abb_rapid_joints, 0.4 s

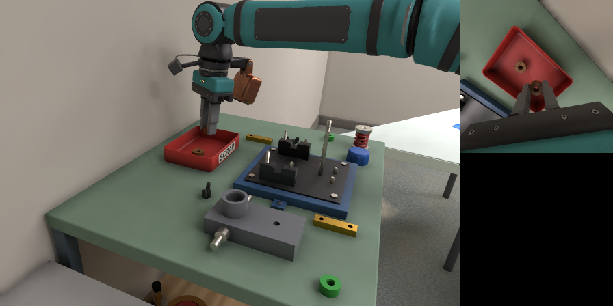R joints -4 31 63 5 84 113, 960 73 910, 3 8 -100, 94 -34 0, 24. Camera 467 611 1190, 56 -71 -43, -77 -63 4
MoveAbsJ [-3.5,30.5,63.3,4.7,84.1,112.8], vmax, fine, tool0;
g_MoveTo 23.9;

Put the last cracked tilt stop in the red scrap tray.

MoveAbsJ [-3.6,30.6,66.0,4.7,81.2,112.7], vmax, fine, tool0;
g_MoveTo 11.9;
